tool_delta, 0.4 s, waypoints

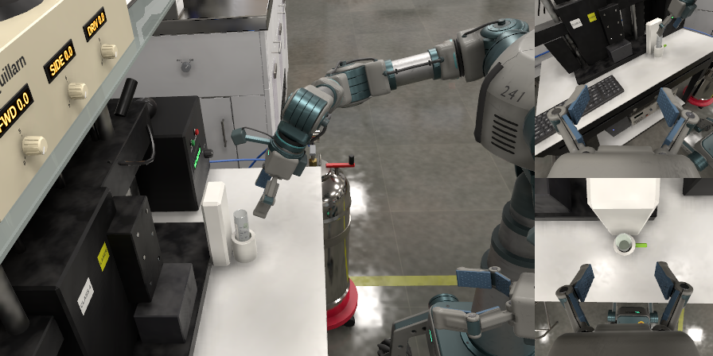R -61 652 854, -45 89 1, 2 0 100, 88. L 194 538 476, -84 29 46, 53 23 82, 96. Base. Camera 805, -4 57 82, 100 7 0

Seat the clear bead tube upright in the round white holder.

R489501462500499500508 L500500500500500500500 B500500500
